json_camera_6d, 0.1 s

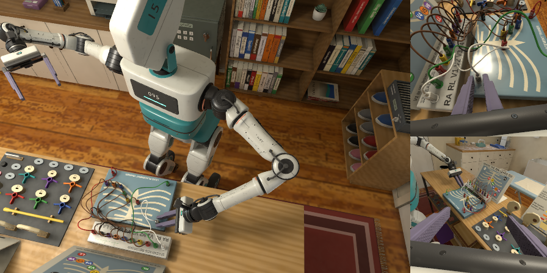R -647 -184 1038, 49 87 -2, -83 46 -31, 128. L -181 344 1069, -74 35 58, 1 -85 53, 20. Base. Camera 1145, 2 -53 -84
{"right": {"position": [-0.647, -0.184, 1.038], "rotation": [0.263, -0.168, -0.950, -0.830, 0.463, -0.312], "gripper": 0.128}, "left": {"position": [-0.181, 0.344, 1.069], "rotation": [-0.674, -0.398, -0.622, 0.010, -0.847, 0.531], "gripper": 0.020}, "base": [0.000, 0.000, 0.000]}

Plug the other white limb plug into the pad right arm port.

{"right": {"position": [-0.646, -0.184, 1.038], "rotation": [0.263, -0.168, -0.950, -0.830, 0.463, -0.312], "gripper": 0.128}, "left": {"position": [-0.174, 0.340, 1.062], "rotation": [-0.674, -0.398, -0.622, 0.010, -0.847, 0.531], "gripper": 0.020}, "base": [0.000, 0.000, 0.000]}
